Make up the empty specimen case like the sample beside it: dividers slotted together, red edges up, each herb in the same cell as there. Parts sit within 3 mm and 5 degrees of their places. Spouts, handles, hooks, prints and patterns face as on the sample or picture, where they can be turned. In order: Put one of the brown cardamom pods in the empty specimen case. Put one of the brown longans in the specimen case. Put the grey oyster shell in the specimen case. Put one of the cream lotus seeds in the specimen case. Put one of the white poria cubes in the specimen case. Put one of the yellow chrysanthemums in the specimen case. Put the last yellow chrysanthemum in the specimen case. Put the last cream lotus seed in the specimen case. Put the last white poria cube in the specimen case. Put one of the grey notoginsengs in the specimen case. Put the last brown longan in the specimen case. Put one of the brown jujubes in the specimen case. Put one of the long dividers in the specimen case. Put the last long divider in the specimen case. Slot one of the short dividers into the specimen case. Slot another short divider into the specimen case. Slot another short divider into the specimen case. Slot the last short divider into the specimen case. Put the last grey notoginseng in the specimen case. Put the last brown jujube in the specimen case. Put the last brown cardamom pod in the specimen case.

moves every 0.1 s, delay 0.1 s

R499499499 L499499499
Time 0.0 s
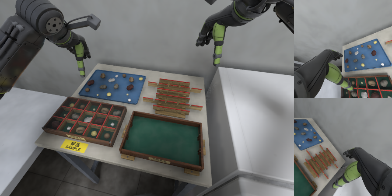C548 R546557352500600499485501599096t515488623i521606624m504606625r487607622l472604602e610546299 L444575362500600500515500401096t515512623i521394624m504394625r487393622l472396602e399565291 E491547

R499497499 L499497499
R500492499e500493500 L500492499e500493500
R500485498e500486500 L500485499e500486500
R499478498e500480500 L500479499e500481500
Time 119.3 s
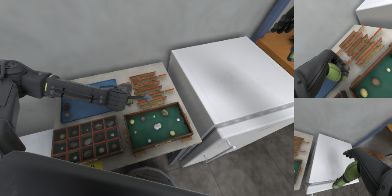C556 R585555330500600499520501598096t515488623i521606624m504606625r487607622l472604602e627544258 L482643343501600507499507400010t516473625i516438626m506456570r490459562l479461557e405572313 E512556

L553499496501514500500e540505517
L552499496502514499500e540505514
L551499496502513499500e539504512
L552500496502513500500e541504510
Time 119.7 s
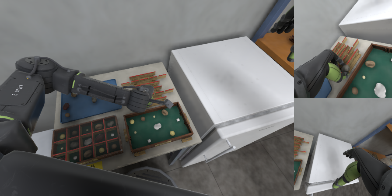C556 R585555330500600499520501598096t515488623i521606624m504606625r487607622l472604602e627543258 L505643341503600508479508403010t516473625i516438626m506456570r490459562l479461557e422575320 E512556

L552501496501514500500e541504507
L551505496501514499500e540506503
L547512496502513499500e538508500
L533524496501511499500e528513496
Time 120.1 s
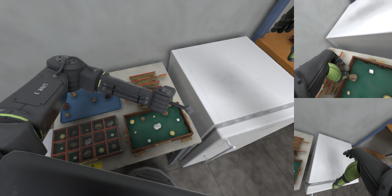C556 R585555330500600499520501598096t515488623i521606624m504606625r487607622l472604602e626544258 L528645340504599509459510409010t516473625i516438626m506456570r490459562l479461557e439577323 E512556

L517532498501508499500e517517493
L505529499
L499519499
L498509499500500500500
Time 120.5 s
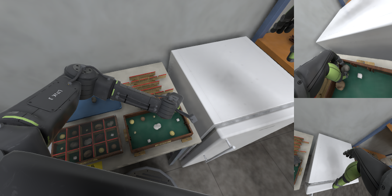C556 R585555330500600499520501598096t515488623i521606624m504606625r487607622l472604602e626544258 L536657339506599510451511413010t516473625i516438626m506456570r490459562l479461557e448583321 E512556

hold
hold
hold
hold
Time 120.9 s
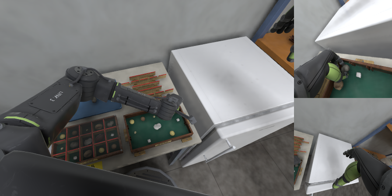C556 R585555330500600499520501598096t515488623i521606624m504606625r487607622l472604602e626544258 L536659339505599509451511414010t516473625i516438626m506456570r490459562l479461557e448584320 E512556

hold
L497499500
Lt499495499i500506498
hold
hold
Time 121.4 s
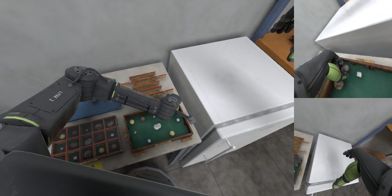C556 R585555330500600499520501598096t515488623i521606624m504606625r487607622l472604602e626544258 L535659339506599509451511413010t515473625i515439626m506456570r490459562l479461557e448584320 E512556

L499498499t500497500i500503500
Lt501500500i500500501
L499497499t501502500i500498500
L499496500t501504499i500496499
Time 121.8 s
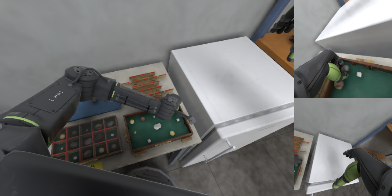C556 R585555330500600499520501598096t515488623i521606624m504606625r487607622l472604602e626544258 L535658339505599509451511413012t515474625i515438627m506456570r490459562l479461557e448584320 E512556

L499491500
L499486499t500502500i499496500
L499482499t500498500i500497500m500500502r500500502l500500501
L499480500t500497500l500500502
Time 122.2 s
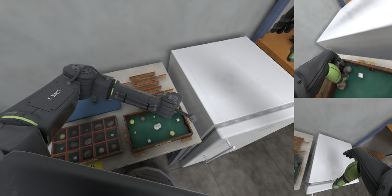C556 R585555330500600499520501598096t515488623i521606624m504606625r487607622l472604602e626544258 L535654339505599509451511414017t516477624i515434626m506456570r490459562l479461557e447583321 E512556

L499486499t499497500m500500502
Li500500499m500500502r500500502e502495502
hold
Lr500501501
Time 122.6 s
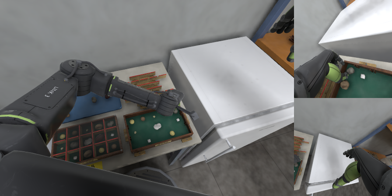C556 R585555330500600499520501598096t515488623i521606624m504606625r487607622l472604602e626544258 L535650339505599510451511414014t515474624i516433625m507456573r490459565l478461559e447580322 E512556

Lm500500501
hold
L491498499500499500500t500511500i500489501
L476498499500498500500
L461498498499497500500
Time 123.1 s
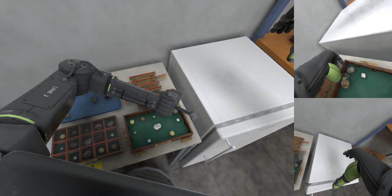C556 R585555330500600499520501598096t515488623i521606624m504606625r487607622l472604602e626544258 L533650339505599510452511413022t515479625i515427626m507456574r491460566l478461559e446579322 E512556

L450497497499496500500t500503500e458493498
L444497497499495500500e454489496
L443497497499495501500
L443498497498495501500
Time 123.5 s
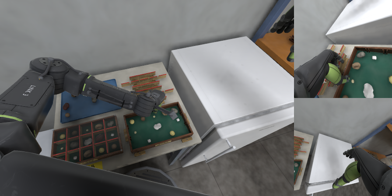C556 R585555330500600499520501598096t515488623i521606624m504606625r487607622l472604602e627544258 L511649338505600509457510410030t515484624i515422626m507456574r491460566l478461559e428577321 E512556

L445498497498495501500
L444499497499495501500e454488481
L444499497499495500500e456485478
L444499497499495500500e456484474
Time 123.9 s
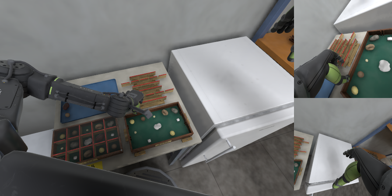C556 R585555330500600499520501598096t515488623i521606624m504606625r487607622l472604602e627544258 L487648337503600507464508407030t515485625i515422626m507456574r491460566l478461559e407573314 E512556

L444500497499495501500
L443501497498495501500
L444501496498495500500
L445500497499495500500
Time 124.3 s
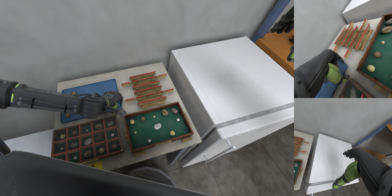C556 R585555330500600499520501598096t515488623i521606624m504606625r487607622l472604602e627544258 L463649337502600505471505404030t515485625i515422626m507456574r491460566l478461559e389567301 E512556

L445501497499495501500
L444502497499495501500
L445502497499495500500
L444502497499495500500
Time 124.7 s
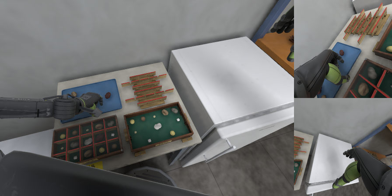C556 R585555330500600499520501598096t515488623i521606624m504606625r487607622l472604602e627544258 L439650336501600503479504402030t515485625i515422626m507456574r491460566l478461559e376560284 E512556

L445502497499495501500
L445502497499495501500
L445503497499494501500
L450502498499495500500
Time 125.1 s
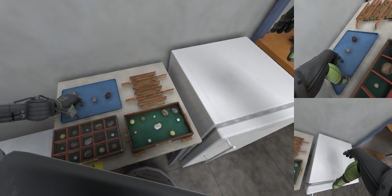C556 R585555330500600499520501598096t515488623i521606624m504606625r487607622l472604602e627544258 L415652335500600502486502401030t515485625i515422626m507456574r491460566l478461559e370554270 E512556

L460502498499496500500
L475501498
L489499499500499501500
hold
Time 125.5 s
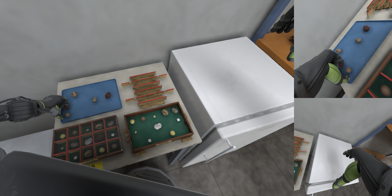C556 R586555331500600499520501598096t515488623i521606624m504606625r487607622l472604602e627544258 L400653334500600500491500400030t515485625i515422626m507456574r491460566l478461559e369551263 E512556

L501499499
hold
hold
hold
hold
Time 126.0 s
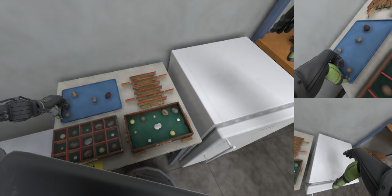C556 R585555330500600499520501598096t515488623i521606624m504606625r487607622l472604602e627544258 L399653335499600501491500400030t515485625i515422626m507456574r491460566l478461559e369551263 E512556

L502498499
hold
L501499499
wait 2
L500505497500500499500t500494500i499506500
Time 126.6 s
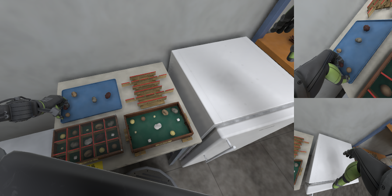C556 R585555330500600499520501598096t515488623i521606624m504606625r487607622l472604602e627544258 L400653334499600501491500400030t515485625i515422626m507456574r491460566l478461559e369551263 E512556

L499510495
L499513495t500494500i500506500
L500513497t500495500i500507500
L500509498t500496500i500507500
